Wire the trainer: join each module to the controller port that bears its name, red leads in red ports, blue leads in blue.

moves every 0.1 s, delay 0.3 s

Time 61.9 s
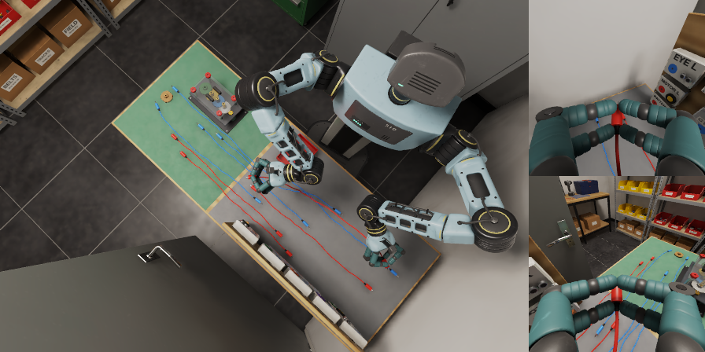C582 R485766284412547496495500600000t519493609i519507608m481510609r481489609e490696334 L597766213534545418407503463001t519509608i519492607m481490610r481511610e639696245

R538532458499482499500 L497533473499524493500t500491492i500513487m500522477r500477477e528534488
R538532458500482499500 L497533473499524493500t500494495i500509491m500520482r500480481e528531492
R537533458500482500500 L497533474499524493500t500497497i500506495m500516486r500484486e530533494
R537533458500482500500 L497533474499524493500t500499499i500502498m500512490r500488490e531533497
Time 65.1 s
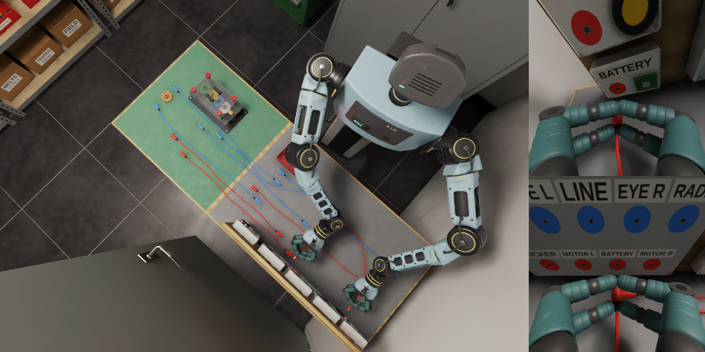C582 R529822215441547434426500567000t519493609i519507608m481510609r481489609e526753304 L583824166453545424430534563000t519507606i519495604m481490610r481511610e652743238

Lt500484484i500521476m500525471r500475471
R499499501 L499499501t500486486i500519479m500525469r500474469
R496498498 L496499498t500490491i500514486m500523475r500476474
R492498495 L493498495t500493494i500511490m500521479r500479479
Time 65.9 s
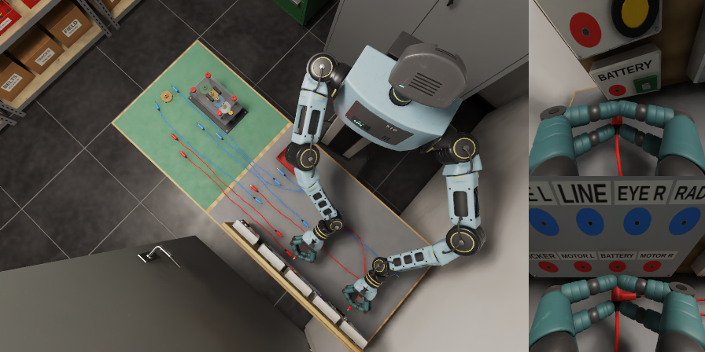C582 R528822214441547434425500567000t519493609i519507608m481510609r481489609e526753304 L582824165453544424430534563000t519506605i519496603m481490610r481510610e651744238

R494498495 L494498495m500504497r500496497
R493498495 L494499495
R492499495 L493499494t500493495i500509494m500513489r500486489
R491500495 L492499493t500486488i500519482m500522478r500478477
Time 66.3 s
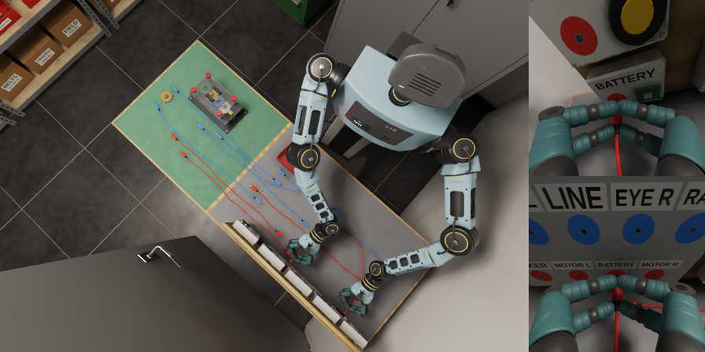C582 R525822210441548435426500567000t519493609i519507608m481510609r481489609e527754304 L579824162453545424430534563000t519508607i519494605m481490610r481511610e647745238

R490500494 L491499492t500483483i500522474m500526468r500474467
R489501493 L490500491t500488488i500517481m500525472r500475472
R488501493 L490500491t500491492i500513487m500522477r500477477
R490501494 L491500492t500494495i500509491m500519483r500480482
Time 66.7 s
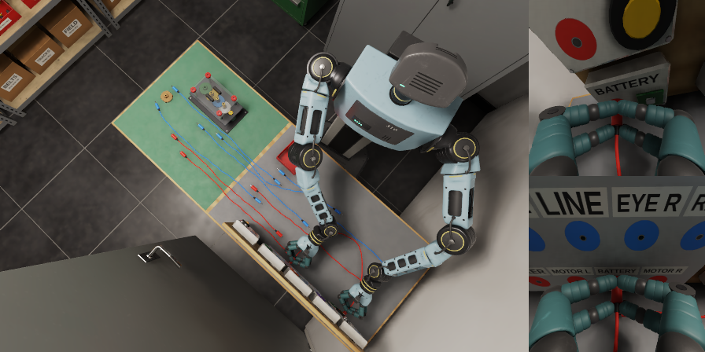C582 R524822209441548435426500567000t519493609i519507608m481510609r481489609e529755304 L578824160453545424430534563000t519506605i519496604m481490610r481510610e644746238

R490501494 L491500491500500500500t500497497i500506495m500516487r500484487
Lt500499499i500502498m500512491r500488491
Lt500501501i500498501m500507495r500492495
Lt500503503i500495504m500504499r500495499
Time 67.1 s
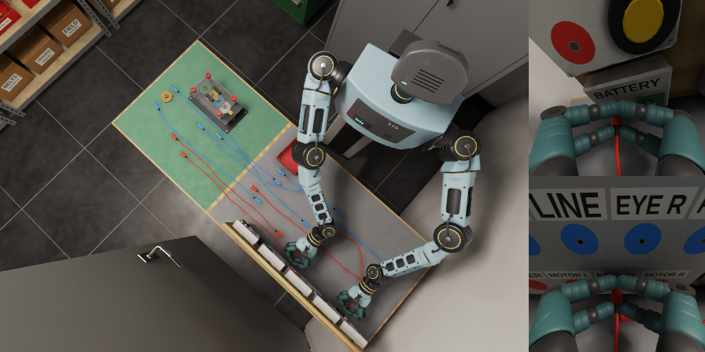C582 R523822208442548434425500567000t519493609i519507608m481510608r481489608e531756304 L577824160453545424430534563000t519506605i519496604m481490610r481510610e642747238

Rm500496500 Li500496503m500504499r500495499
Lt500499500i500501500m500508497r500492497
Lt500490491i500514487m500518486r500482486
Lt500484483i500521475m500525474r500475474
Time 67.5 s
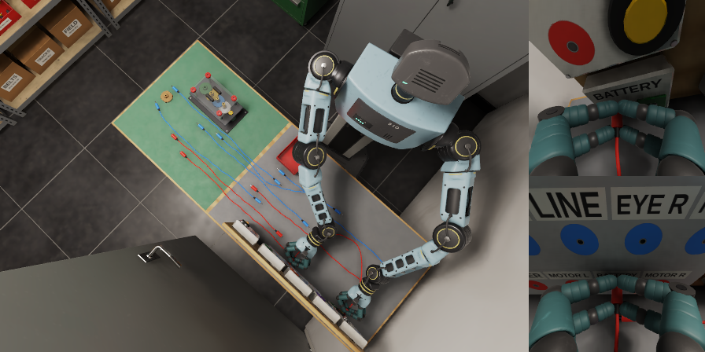C582 R522822207442548434425500566000t519493609i519507608m481511608r481489608e531757304 L576824159453546424430534563000t519508607i519494605m481490608r481511608e641747238

R490500496t500500499i500500499m500497500 L492499494t500488487i500517479m500524476r500476476
R491500497t500497500i500503500m500500501r500500501 L493499495t500497495i500506492m500516487r500484486
R493500498t500493500i500506500m500503501r500497501 L494499497t500511503i500489503m500502498r500497497
R495500501t500492501i500507501m500504502r500496502 L496499499t500516505i500481506m500495501r500504501
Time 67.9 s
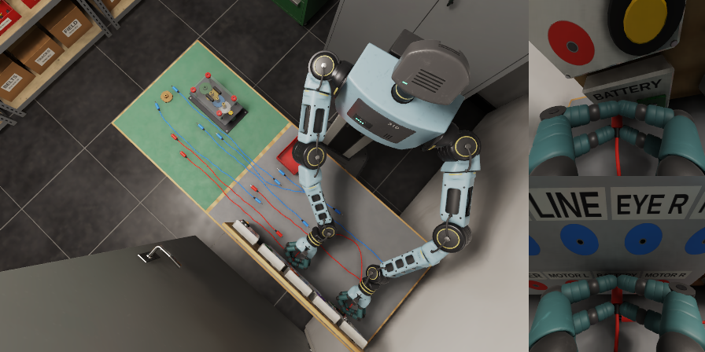C582 R522822207442548434425500566000t519493609i519507608m481511608r481489608e531757304 L576824159453546424430534563000t519506605i519496603m481490608r481511608e641747238

R498499504m500505502r500495502 L499498502t500514505m500494502r500505502
R502497508m500505502r500495503 L503495506t500507503i500490505m500494503r500506503
R508492513m500502501 L509492512t500500501i500498502m500495503
R515486520r500497503 L516486520t500498500i500501501m500497502r500502501
